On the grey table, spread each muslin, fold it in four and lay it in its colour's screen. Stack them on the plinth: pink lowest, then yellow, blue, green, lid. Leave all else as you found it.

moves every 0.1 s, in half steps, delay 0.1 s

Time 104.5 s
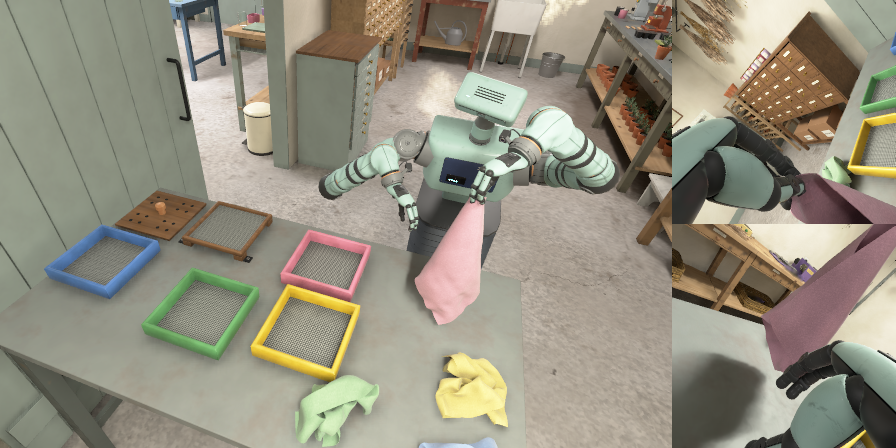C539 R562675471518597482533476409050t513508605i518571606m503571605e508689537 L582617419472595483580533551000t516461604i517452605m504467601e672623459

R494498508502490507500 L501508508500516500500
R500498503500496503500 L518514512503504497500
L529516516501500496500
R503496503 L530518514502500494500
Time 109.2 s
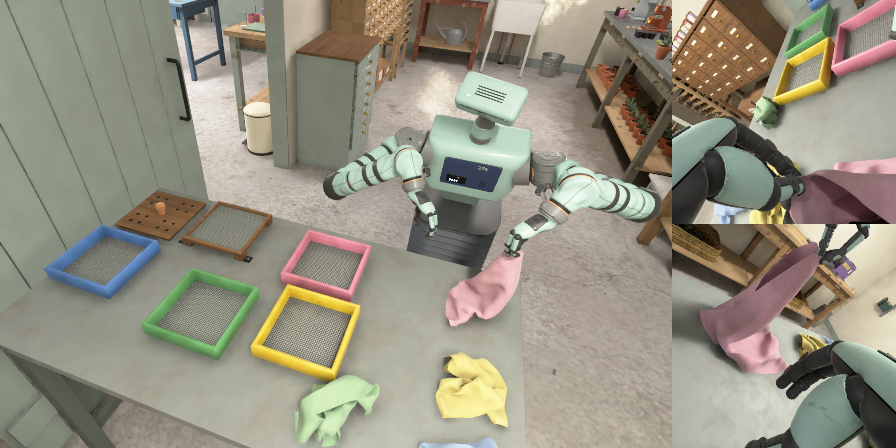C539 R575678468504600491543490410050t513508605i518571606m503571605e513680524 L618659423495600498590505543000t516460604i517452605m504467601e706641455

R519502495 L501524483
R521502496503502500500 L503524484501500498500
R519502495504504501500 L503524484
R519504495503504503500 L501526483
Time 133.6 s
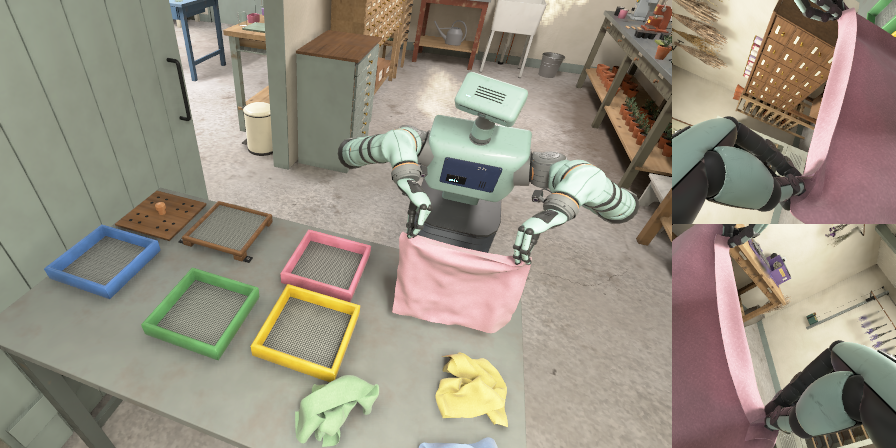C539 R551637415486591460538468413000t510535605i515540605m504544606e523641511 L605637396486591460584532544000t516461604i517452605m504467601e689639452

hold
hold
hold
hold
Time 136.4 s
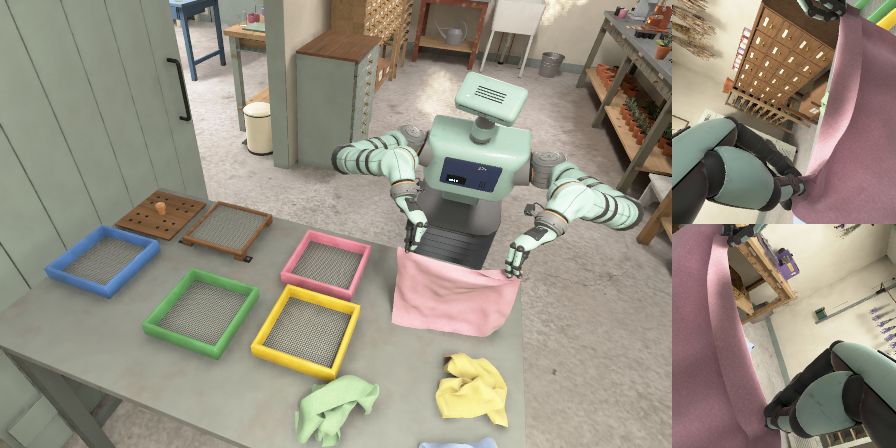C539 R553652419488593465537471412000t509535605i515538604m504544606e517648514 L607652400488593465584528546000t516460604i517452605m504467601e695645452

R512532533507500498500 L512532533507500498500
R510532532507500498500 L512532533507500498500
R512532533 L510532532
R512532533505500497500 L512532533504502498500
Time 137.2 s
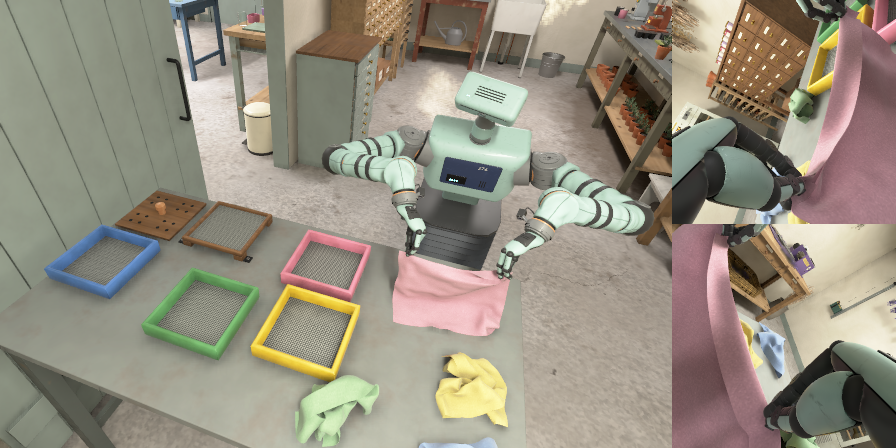C539 R558668433490595471536477410000t509535605i515538604m504544606e511653522 L612668414490595472585523548000t516460604i517452605m504467601e706650453

R512532533507500498500 L512532533506500499500
R512532533506498499500 L512532533506500499500
R510532532506498499500 L510532532504500498500
R510532532507500498500 L510532532505500497500
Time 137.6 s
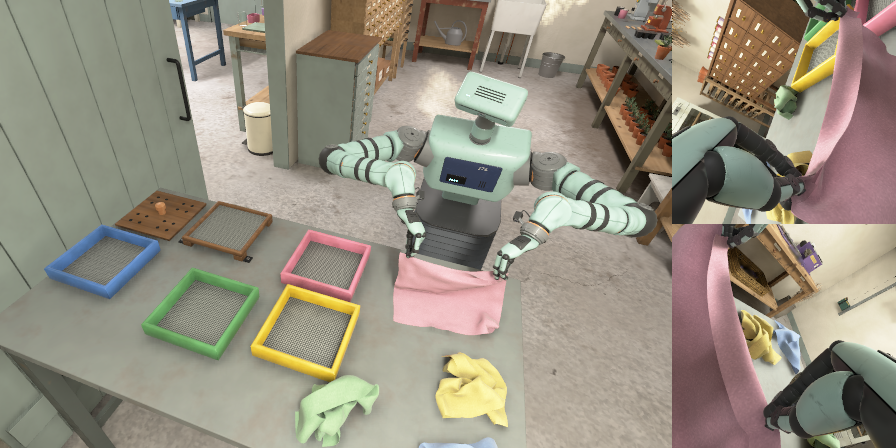C539 R560677441491596475536480409000t509535605i515538604m504544606e507656527 L615677422491597476585520549000t516460604i517452605m504467601e711653455

R512530530507500498500 L510530532507500498500
R512530530507500498500 L512530530507500498500
R510528529507500498500 L510528529507500498500
R509528530507500498500 L509528530507500498500
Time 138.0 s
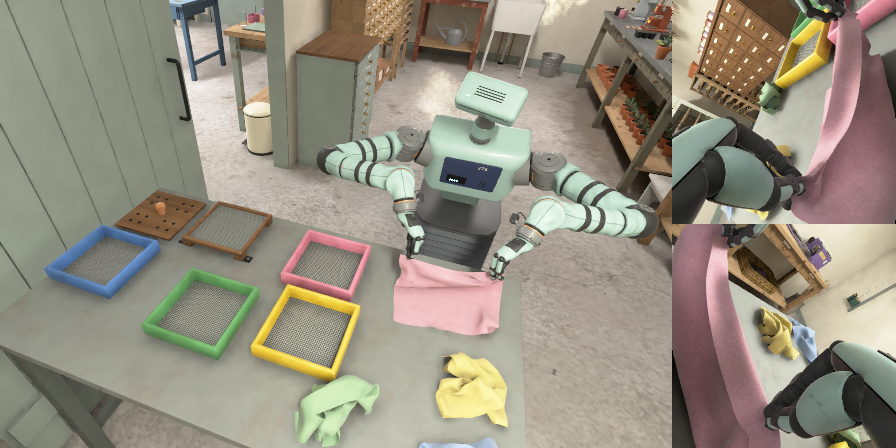C539 R562683446493598479536483408000t509535605i515538604m504544606e506658529 L617683427493598479585517549000t516460603i517452605m504467601e713655456

R510528532505500497500 L509528530507500498500
R510530529505500497500 L510528529507500498500
R510528529507500498500 L512528530507500498500
R512528530507500498500 L512528530507500498500
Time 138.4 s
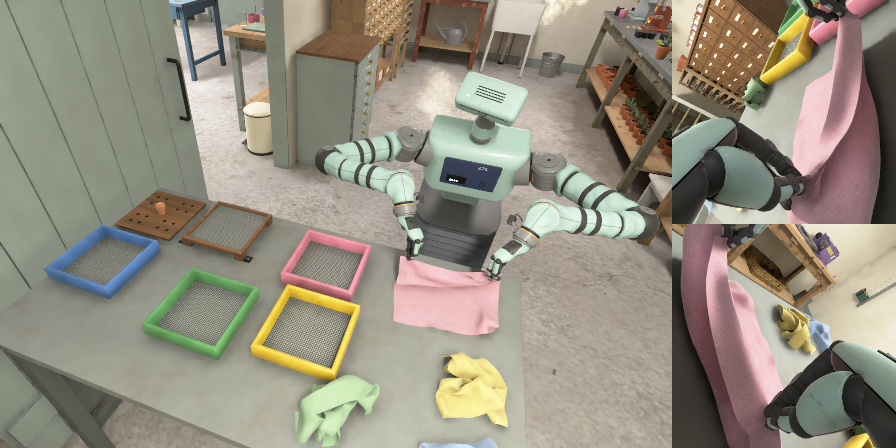C539 R564690453495598483535486407000t509535605i515538604m504544606e505660532 L619690434494599484585513550000t516460603i517452605m504467601e715657456

R512528530507500498500 L510530529507500498500
R510530529507500498500 L509528530505500497500
R510530529507500498500e498506506 L509528530505502497500
R510528529507500498500 L510528529507500498500
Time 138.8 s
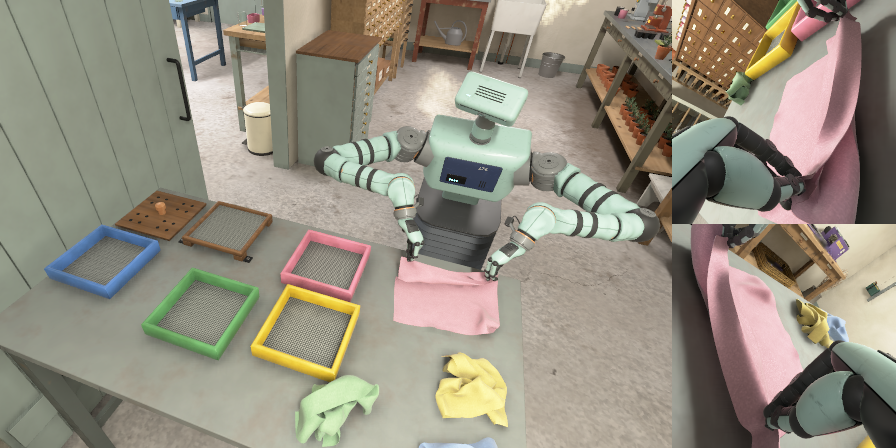C539 R567699460497599489535491407000t509535605i515538604m504544606e504662535 L621698441496599489586509551000t516460603i517452605m504467601e718660458

R510526529507500498500 L510528529507500498500
R510524526507500498500 L510526526507500498500
R506520521506500499500 L506520521507500498500
R505518517507500498500 L505516517507500498500
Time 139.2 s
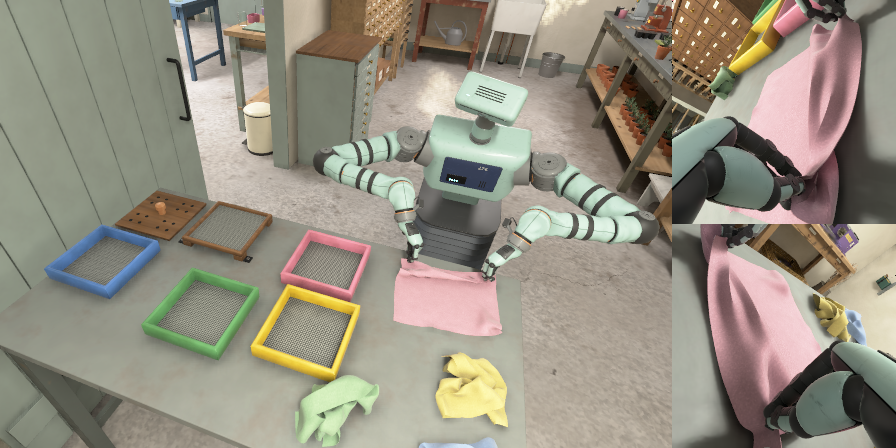C539 R569704465498600493535494406000t509535605i515538604m504544606e503664536 L623704446498600493586505551000t516460603i517452606m504467601e719662458

R506516515507500498500 L506514515507500498500
R507512513507498498500 L504512514507500498500
R504508511 L504510511
R502506507503500500500 L504506508504500498500
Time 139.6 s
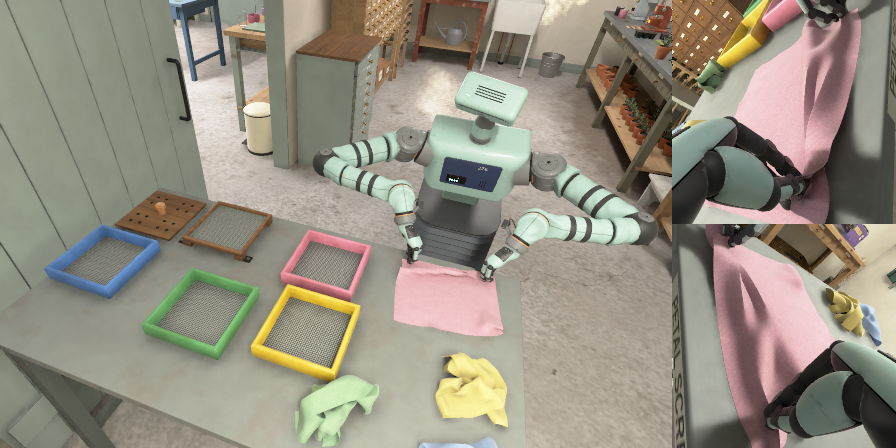C539 R570708468500600498535499406000t509535605i515538604m504544606e503665536 L624708449499600499586501551000t516460603i517452606m504467601e719663458

hold
R500498503 L500498503
R500498503
hold
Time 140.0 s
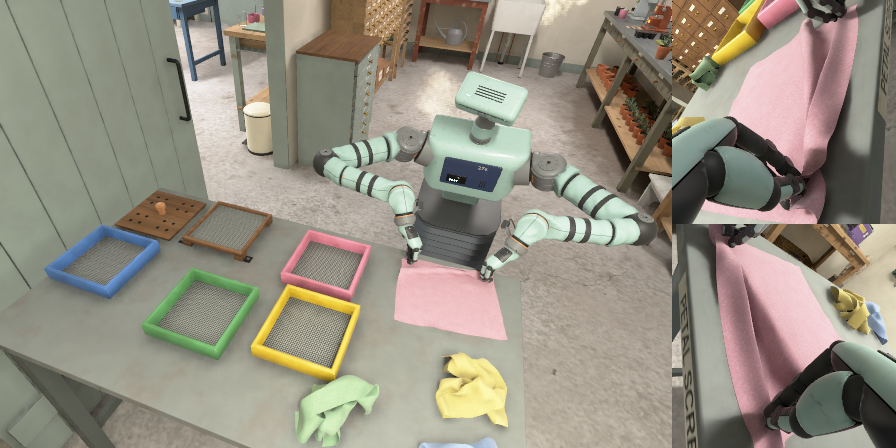C539 R570709469500600500535500406000t509535605i515538604m504544606e503665537 L625709450500600501586500551000t516460603i517452606m504467601e719663458

R502496501
R500486497497500500500 L500486497497500500500
R496474492 L496472492494500501500
R494460485493500502500 L494460485493500502500
R494452482490500502500 L494452482490500502500
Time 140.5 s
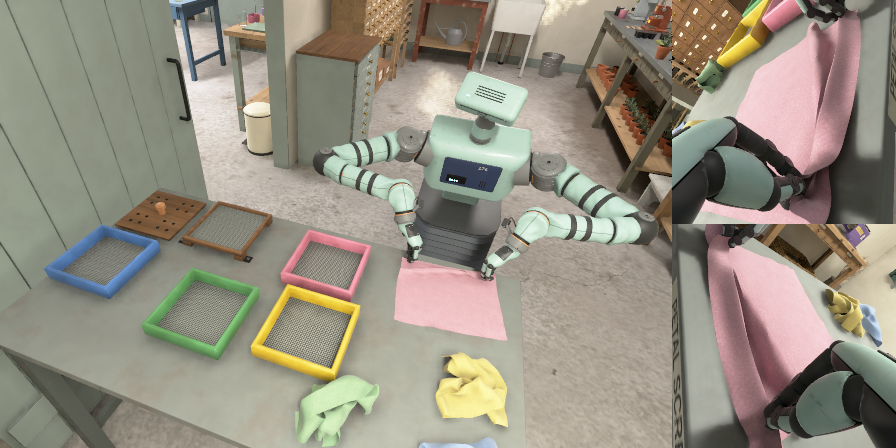C539 R570706467499600498535498406000t509535605i515538604m504544606e503664536 L624705448499600498586502551000t516460603i517452606m504467601e719662458

R492448481490500502500 L495448481489500504500
R492446481492500504500 L494448479490500502500e495474496
R492446481492500504500 L494446479492502504500
R491448480490500502500 L491448480492502504500
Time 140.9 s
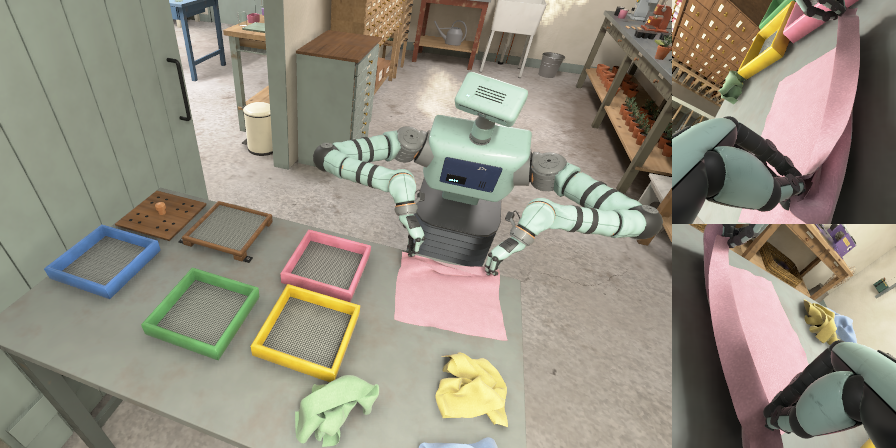C539 R568695463497600491535493407000t509535605i515538604m504544606e503660535 L622695443497600491586507551000t516460603i517452606m504467601e718657458

R492448475490500502500 L490448474490500502500
R490452471492502504500 L490450471490500502500
R488452467492500504500 L488452467492500504500
R488452464493500502500 L488452464492500504500
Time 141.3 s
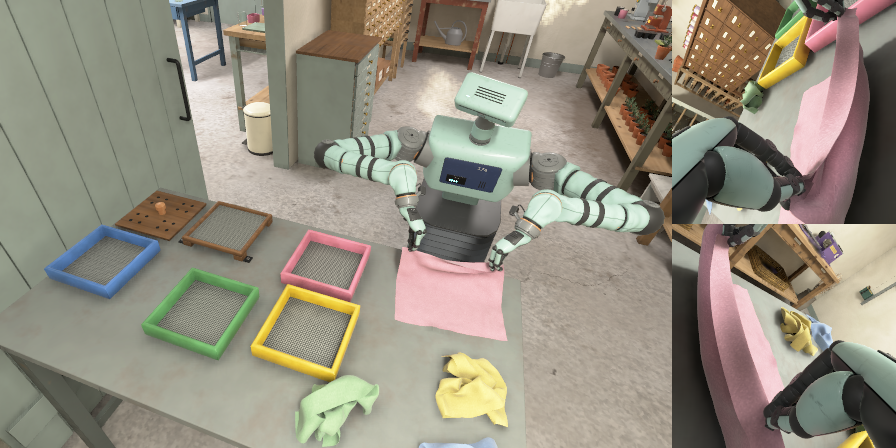C539 R565684456495599485535488407000t509535605i515538604m504544606e504656533 L620684437495599485586512549000t516460603i517452605m504467601e717653457

R489452463493500502500 L489452463493500502500
R489452463490500502500 L488452464493500502500
R488452464490500502500 L488452464492500504500
R488452464493500502500 L488452464492498504500
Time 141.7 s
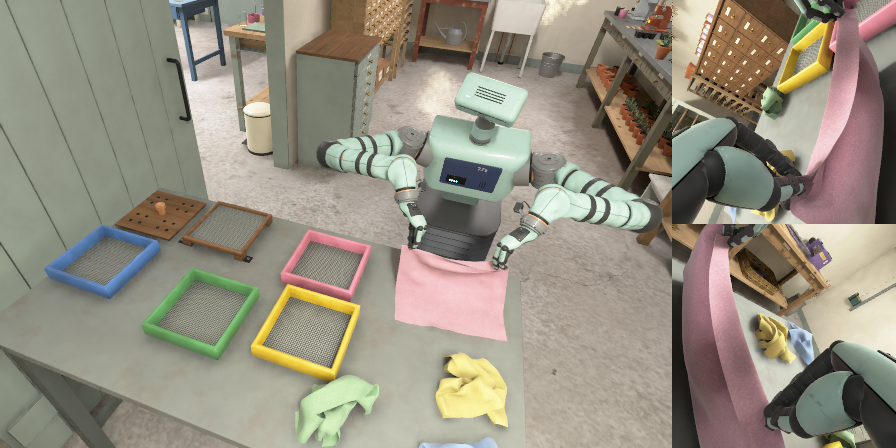C539 R562674447493598480536483408000t509535605i515538604m504544606e506653530 L617674428493598480586516549000t516460603i517452605m504467601e713650456

R486452463493500502500 L486452463492498504500
R486452463492500504500 L486452463492500504500
R488452464492502504500 L488452464492500501500
R488452464490502502500 L488452464492500501500
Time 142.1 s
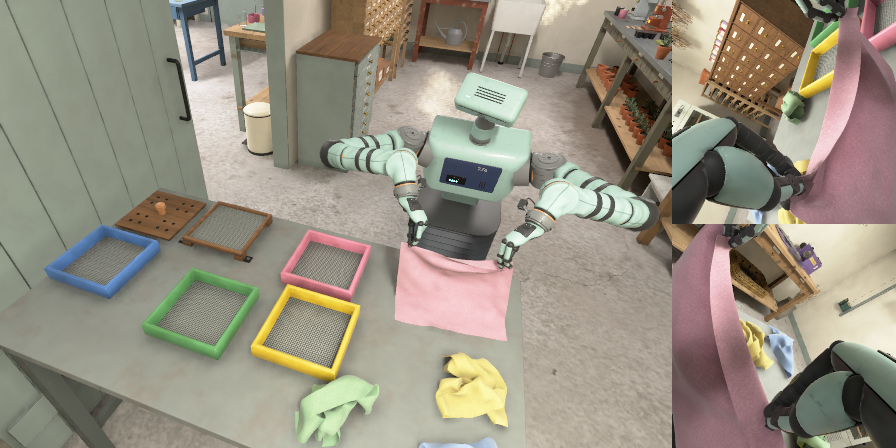C539 R559663437491596475536479409000t509535605i515538604m504544606e510649524 L613663418491596474585521548000t516460603i517452605m504467601e707646454

R488452464490500502500 L488452464492500504500
R488454464492500504500 L488454464492500504500
R488456464492500504500 L488454464492500504500
R488458464492500501500 L488458464492500504500
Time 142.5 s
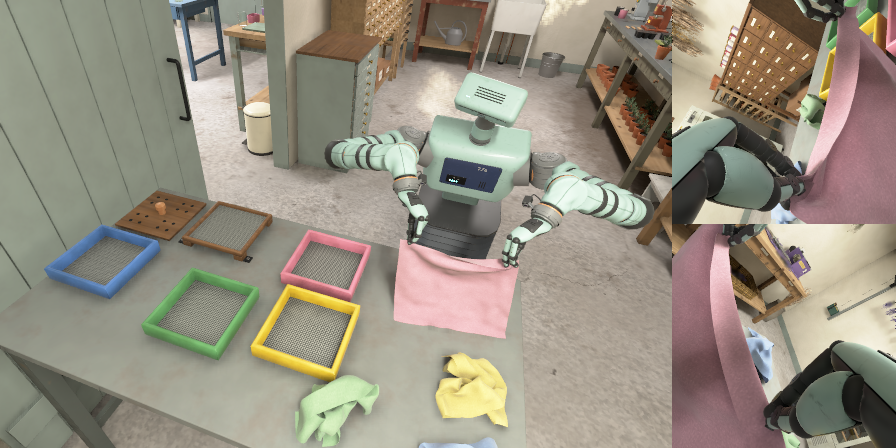C539 R556654430489595470536476410000t509535605i515538604m504544606e513647520 L611654411490595470585524547000t516460603i517452605m504467601e702644453

R488466464492500501500 L489466466490500502500
R489474466492500504500 L489476466490498502500
R488480467491500505500 L486480466492500504500
R486480466490500502500 L488480467492500504500
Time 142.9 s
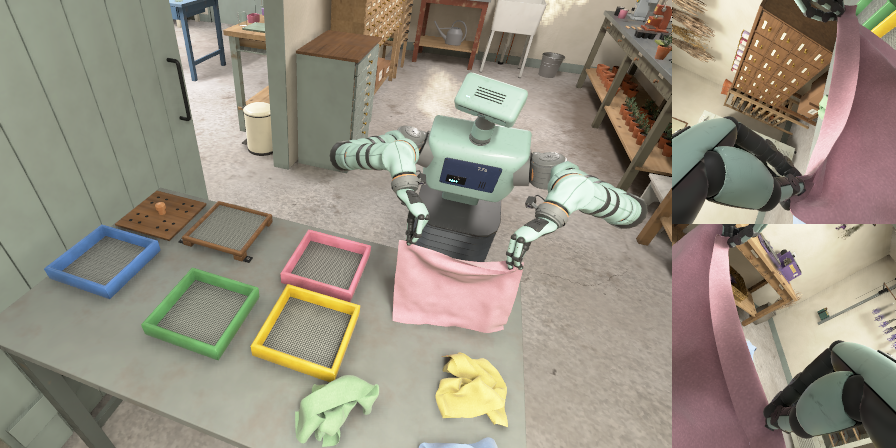C539 R552648420487592464537471412000t509535605i515538604m504544606e518646514 L607648401487592464585529545000t516460603i517452605m504467601e695643452

R488478464490500502500 L488478467490500502500
R488478467492502504500 L489478466490500502500
R491480467492502504500 L489480466491500505500
R489480466490500502500 L488480467491498505500
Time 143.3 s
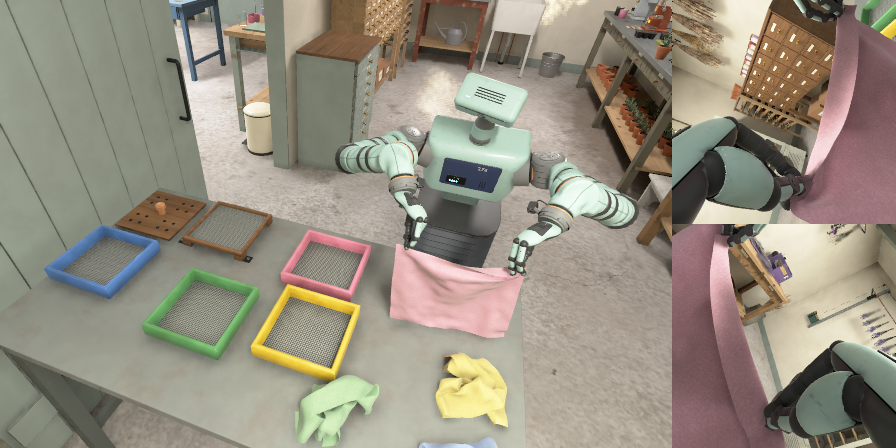C539 R549644412486590459537467413000t509535605i515538604m504544606e522645510 L604644393485590459584534543000t516460603i517452605m504467601e689643451

R488480467490500502500 L488478467492498504500
R488482467492500504500 L488480467492500501500
R490486474492500504500 L490488474492500501500
R495494483 L495496483493500502500
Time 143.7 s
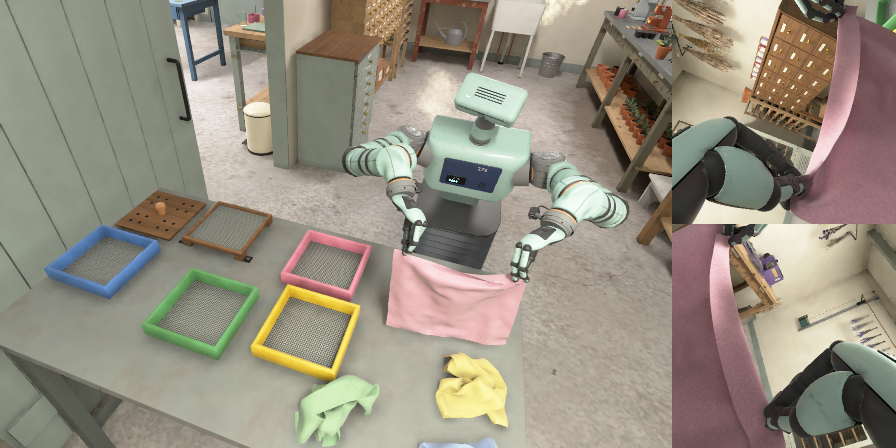C539 R547641405484588455538463415000t509535605i515538604m504544606e526644507 L602640385484588454583537542000t516460603i517452605m504467601e684642451

R499504494 L499502494
R502510501497500500500 L502510501
R501514506 L501514506
R501514506 L501514506
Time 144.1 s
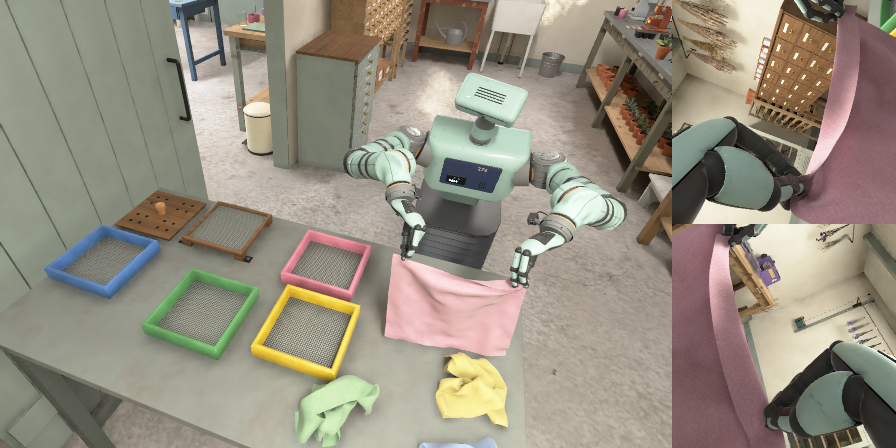C539 R546643403484587453539461416000t509535605i515538604m504544606e526646506 L601643384484586452583538541000t516460604i517452605m504467601e683644451

R502510504 L502510504
R502506504 L502506504
R502502504
hold
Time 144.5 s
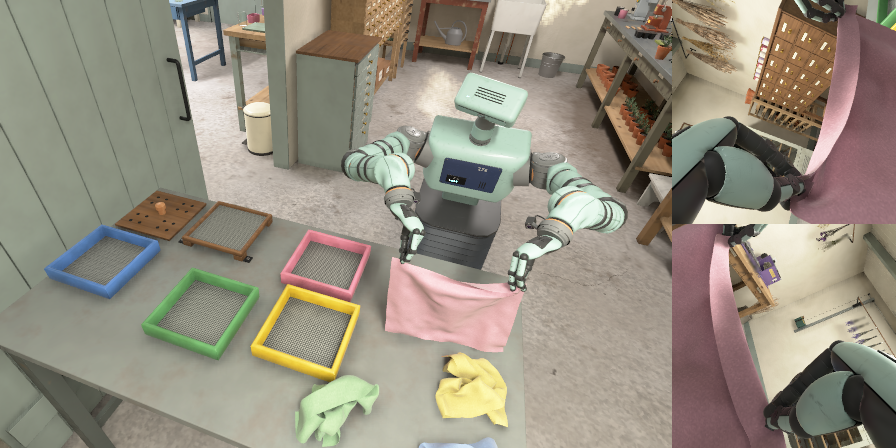C539 R546645403484587453539461416000t509535605i515538604m504544606e525647506 L601645384484586452583538541000t516460603i517452605m504467601e684645451

hold
hold
hold
hold
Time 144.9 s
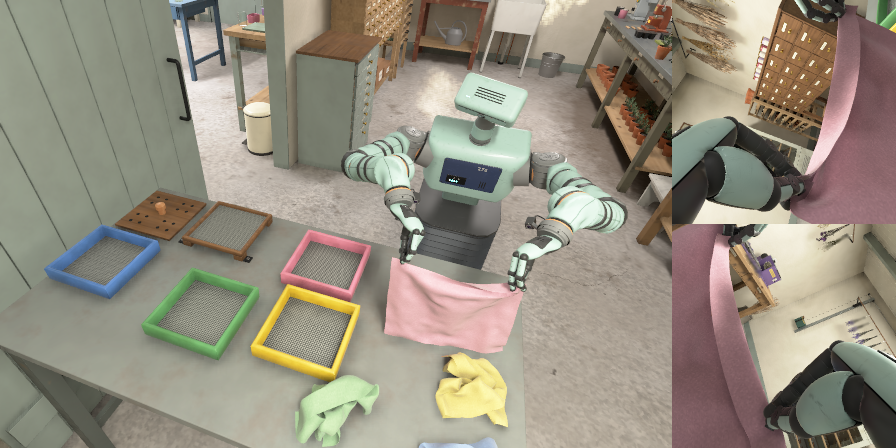C539 R546645403484587453539461416000t509535605i515538604m504544606e525648506 L601645384484586452583538541000t516460603i517452605m504467601e684645450

hold
hold
hold
hold
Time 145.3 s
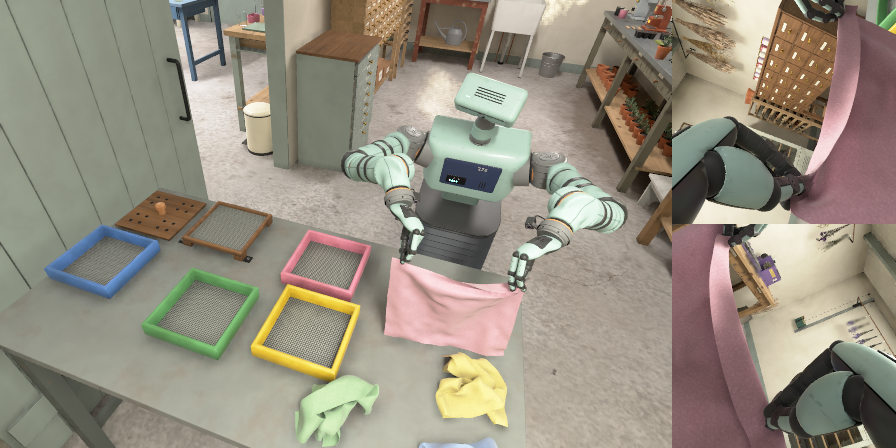C539 R546645403484587453539461416000t509535605i515538604m504544606e525648506 L601645384484586452583538541000t516460603i517452605m504467601e684645451

hold
hold
hold
hold
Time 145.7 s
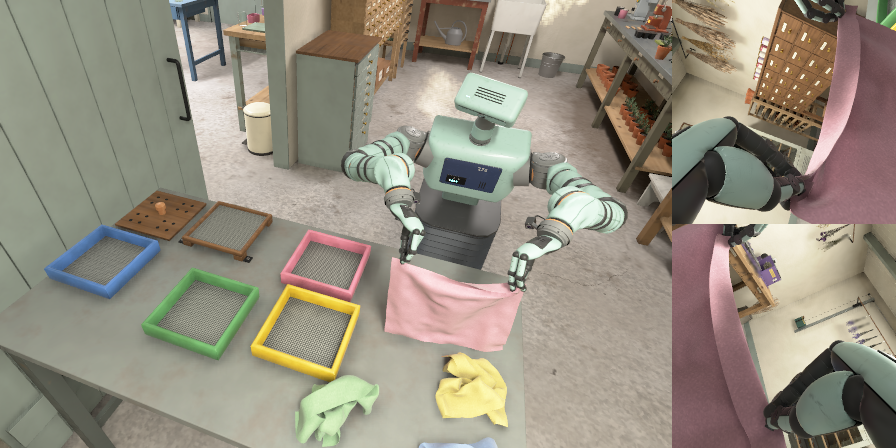C539 R546645403484587453539461416000t509535605i515538604m504544606e525648506 L601645384484586452583538541000t516460604i517452605m504467601e684645451

hold
hold
hold
hold
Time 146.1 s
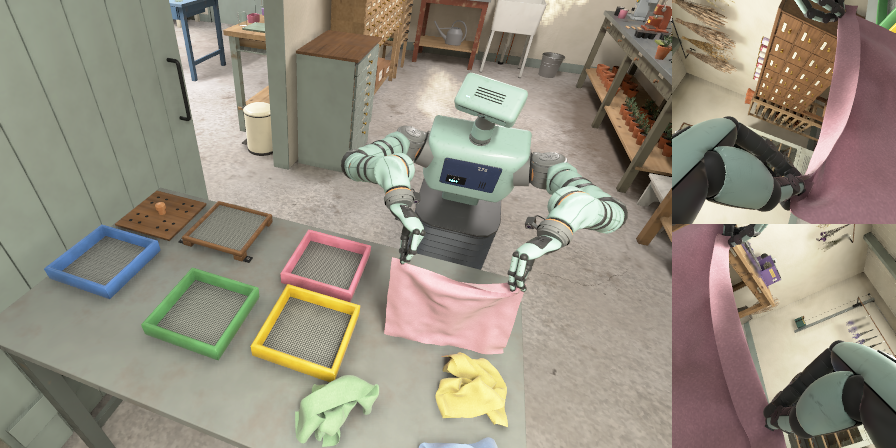C539 R546645403484587453539461416000t509535605i515538604m504544606e525648506 L601645384484586452583538541000t516460604i517452605m504467601e684645451

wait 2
R502498504 L502502504
R503500505 L502508504502500501500
R502502507502502501500 L502514507
R502504507503502500500 L501516508
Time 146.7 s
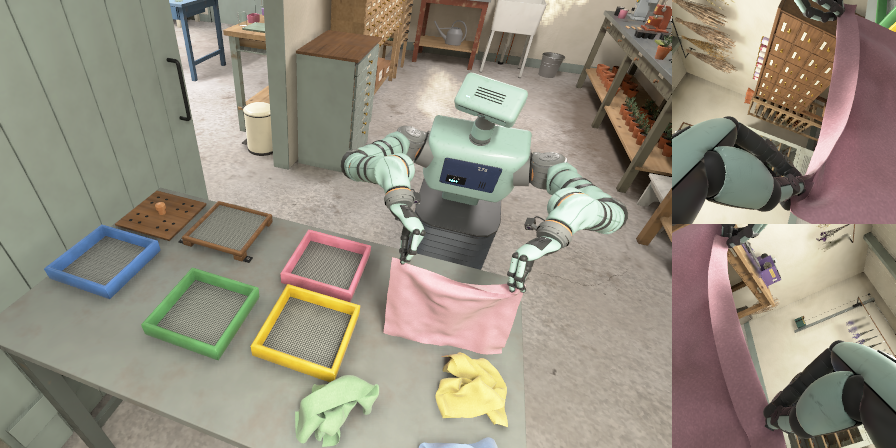C539 R547646403484587453538462416000t509535605i515538604m504544606e525648507 L601647384483587453583538541000t516460603i517452605m504467601e685647450

R502504510 L502516507503500500500
R502506510 L504518508
R503510515503500500500 L506518515503498500500
R508514522506500499500 L508516519504498498500e510504500
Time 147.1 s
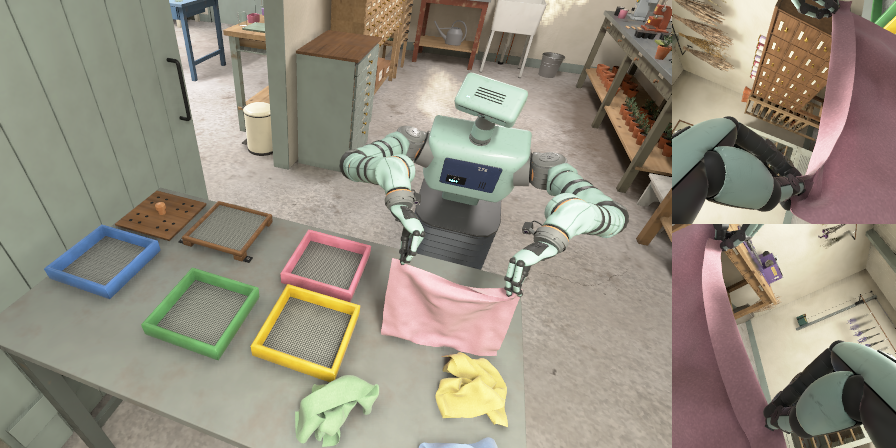C539 R547647404483587454538462415000t509535605i515538604m504544606e524649507 L601651385483587454583538542000t516460603i517452605m504467601e686648450

R510516526506498499500 L508516525504500498500e513502500
R509516528505500497500 L509516528506502499500
R509518528505500497500 L510518526507500498500
R511520527507500498500 L508518525507500498500
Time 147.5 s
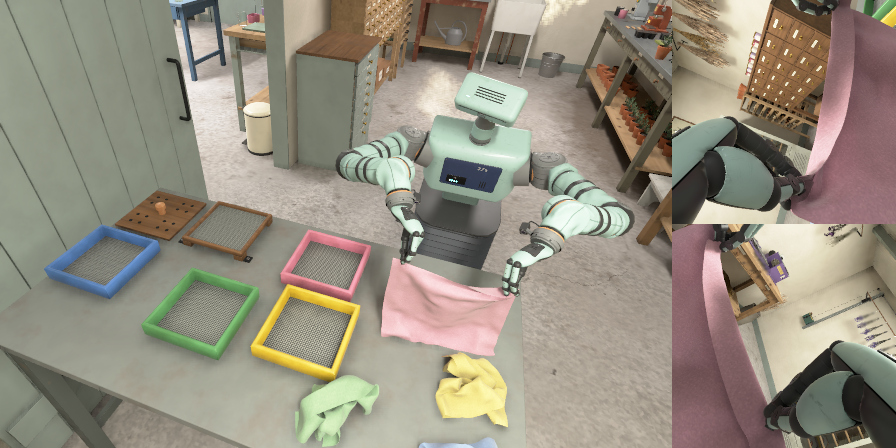C539 R549652410485589457537465414000t509535605i515538604m504544606e520651511 L603656391485589458583535543000t516460603i517452605m504467601e692649450

R510522529507500498500 L509520528507500498500
R510524532507498498500 L510520532
R511526534506500499500 L512522533504500498500
R514526534507500498500e485506519 L512526533507502498500
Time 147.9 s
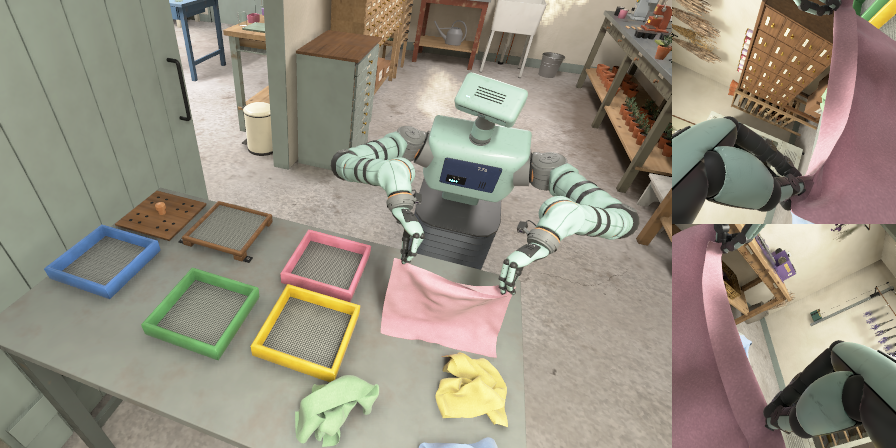C539 R551657415486591461537468413000t509535605i515538604m504544606e517652514 L605660396486591460583532545000t516460603i517452605m504467601e695651451

R512526536 L512528533508502496500
R512526536507500498500 L511526534507500498500
R512528536508500496500 L511526534507500498500
R514528534507500498500 L512526533507500498500
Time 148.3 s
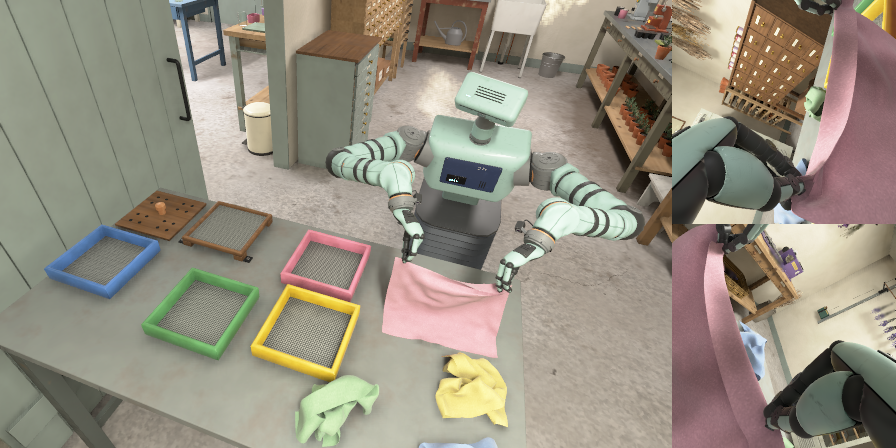C539 R553664423487593465537472411000t509535605i515538604m504544606e513653518 L607667403487593465584529546000t516460603i517452605m504467601e700653451

R514528534507500498500 L511526534507500498500
R512528536507500498500 L512528533507500498500
R512528536507500498500 L512526533507500498500
R512528536507498498500 L511526534507500498500
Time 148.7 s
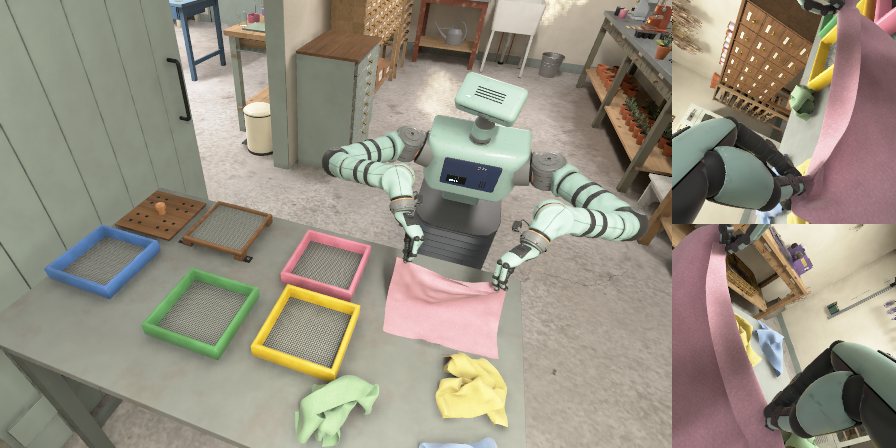C539 R556672431489595470536476410000t509535605i515538604m504544606e510656523 L610674411489595470584525547000t516460603i517452605m504467601e706655453

R511528534507498498500 L512526533507500498500
R511528534507500498500 L510526532507500498500
R514528534507500498500 L510526532507500498500
R514528534507500498500 L511526534507500498500
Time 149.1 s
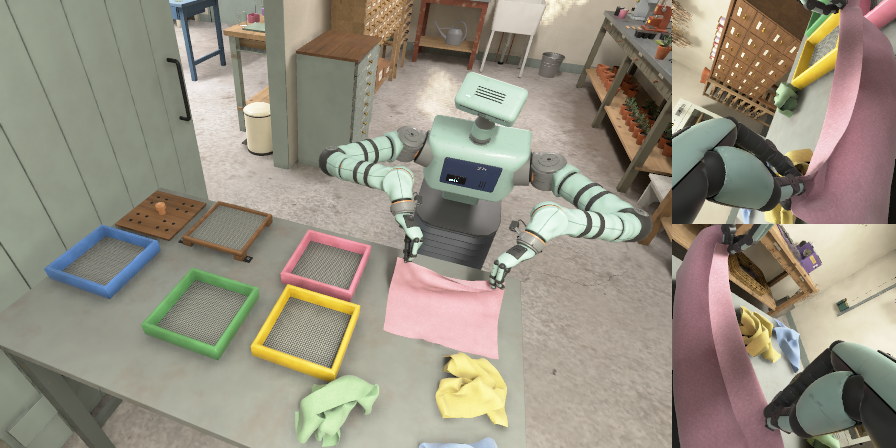C539 R559678438490596474536479409000t509535605i515538604m504544606e508657526 L612680417490596474585522549000t516460603i517452605m504467601e708656454

R512528533507500498500 L511526534507502498500
R512526533507500498500 L510526532507502498500
R510526532507500498500 L512524530507500498500
R510526532507500498500 L512524530508500496500
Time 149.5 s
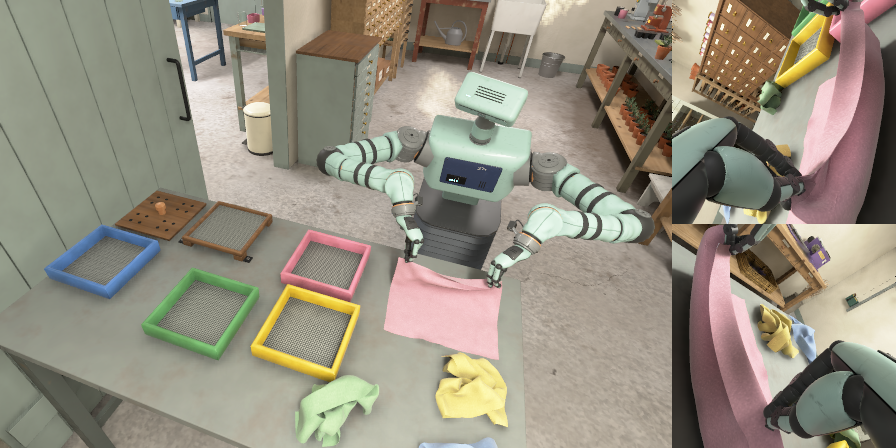C539 R562686446492597479535483408000t509535605i515538604m504544606e506659530 L615687425492597479585518549000t516460603i517452606m504467601e712658455

R510526532507500498500 L509524530507500495500
R510526532507500498500 L509524530505500497500
R512526530507500498500 L510524529507500498500
R512526530507500498500 L510524529507500498500
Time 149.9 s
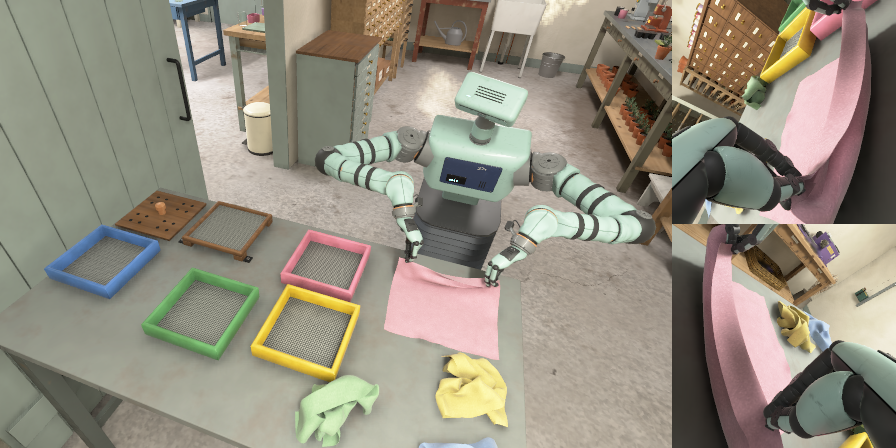C539 R564692453494598484535487407000t509535605i515538604m504544606e505661532 L617693431494598484586513550000t516460603i517452606m504467601e714660456

R512526530507500498500 L510524529507500498500
R510526532507500498500 L510524529507500498500
R510526532508500496500 L510524532507500498500
R512526530 L510522532507500498500
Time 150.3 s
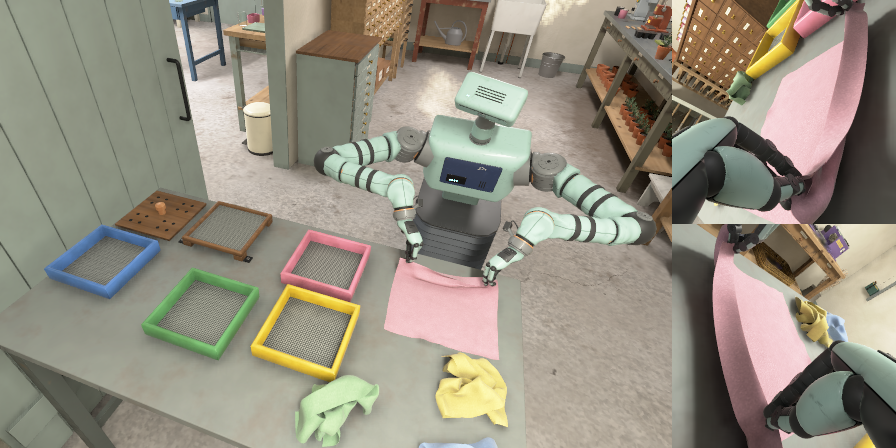C539 R566699459495599489535491407000t509535605i515538604m504544606e504663535 L619699437495599489586510551000t516460603i517452606m504467601e716662457

R510526532505500497500 L510524529507500498500
R509524530507500498500 L509524528507500498500
R508520525508500499500 L508518525507500498500
R508516519508498496500 L508514519508500496500
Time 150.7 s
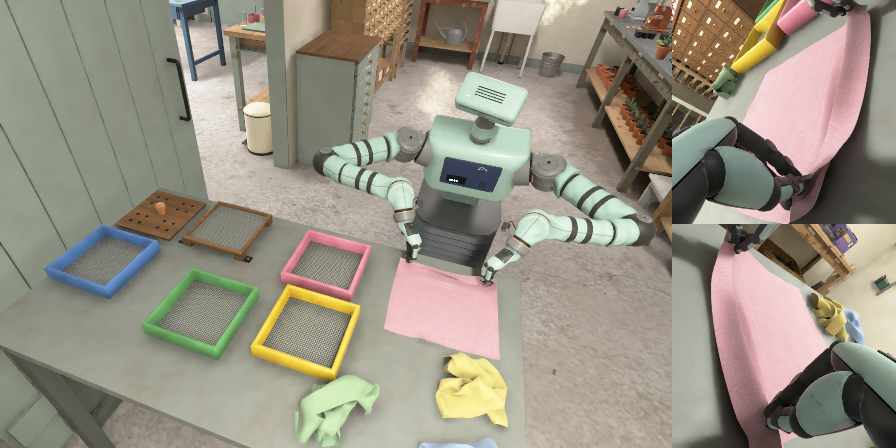C539 R568704465497600493534494406000t509535605i515538604m504544606e503665537 L621705443497600493586506551000t516460603i517452606m504467601e717663457

R507512516508500496500 L506512515508500496500
R504510514507500498500 L504510514507500498500
R504508511506500499500 L503508513504500498500
R504506508504500498500 L502504510504500498500
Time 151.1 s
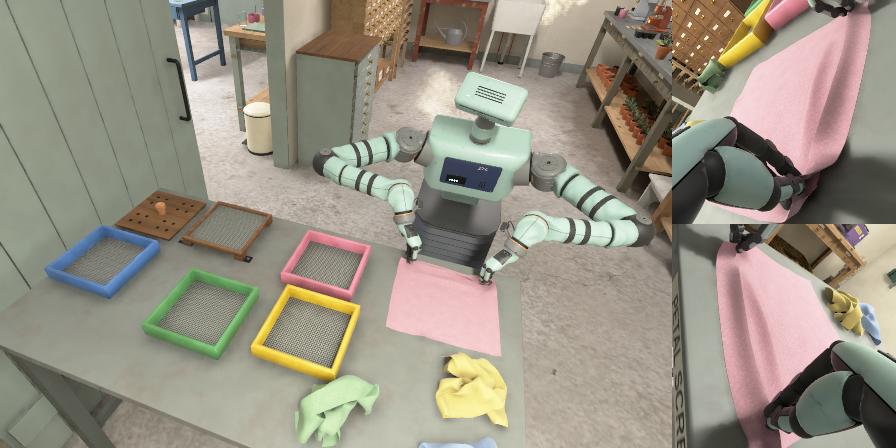C539 R569708469499600498535499406000t509535605i515538604m504544606e503665537 L623708446499600499586502551000t516460603i517452606m504467601e718664458

L502500507
R502498504
hold
hold
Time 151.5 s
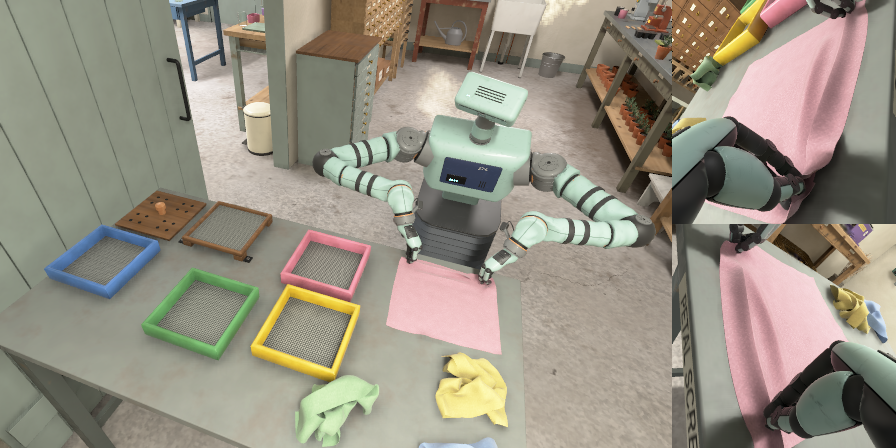C539 R570709470500600500535500406000t509535605i515538604m504544606e503666537 L623709448500600500586500551000t516460603i517452606m504467601e718664458

hold
R500496503 L502494501
R500494503 L505490504
R500492503 L505484507
R499490504 L505480507
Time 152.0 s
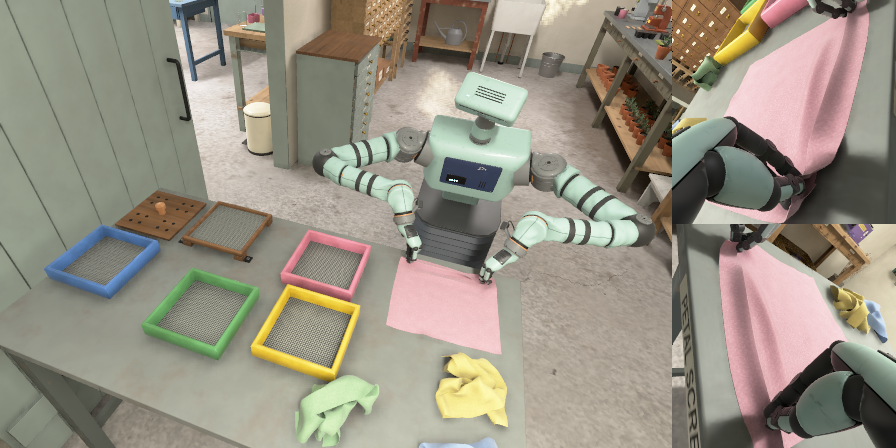C539 R570709470500600500535500406000t509535605i515538604m504544606e503665537 L623708448500600500586500551000t516460603i517452606m504467601e718663458

R499490504499500502500 L508480506498502499500
R499490504 L508482506
R500490503 L506486505
R500492503 L503488503
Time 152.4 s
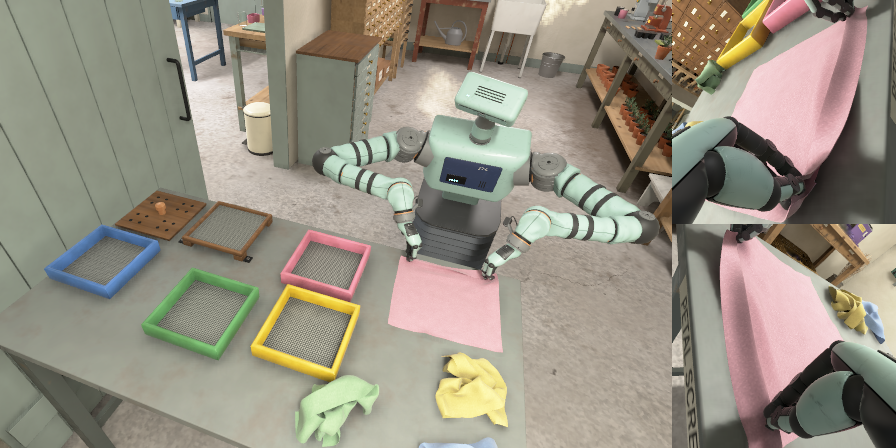C539 R570707470500600500535500406000t509535605i515538604m504544606e503664538 L625705449500600500586500551000t516460603i517452606m504467601e719661458

hold
L500496503
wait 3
Rt505519493 Lm500502499
Rt505510497i501497499m499498498 Lt500485492i500512494m500494501
Rt504492500i501511502m499511500 Lt498508500i500496499m499481504
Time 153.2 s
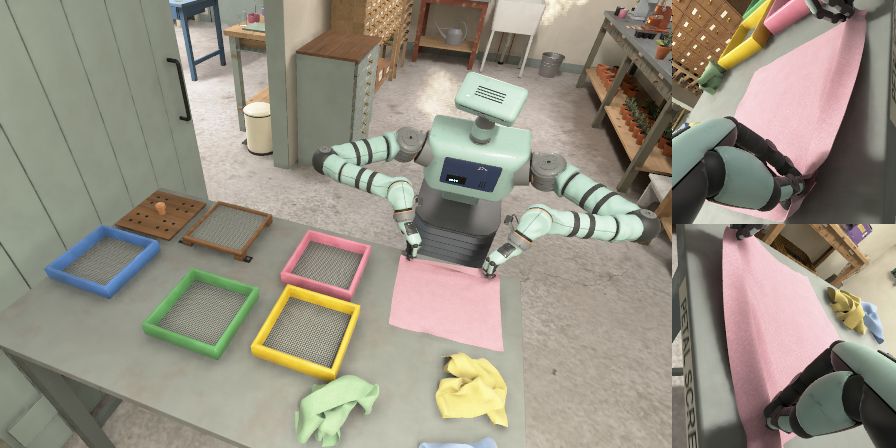C539 R570707470500600500535500406000t509535605i515538604m504544607e503664538 L625704449500600500586500551000t516460603i517452606m504467601e720661458

Rt504482500i501525502m499518499 Lt497523502i500485500m499471505
Rt504481500i501525501 Lt496526502i499484500m499473504
Rt502483499i502519499m500513499 Lt497525501i500486500m500483501
Lt499512500i500494500m500492500
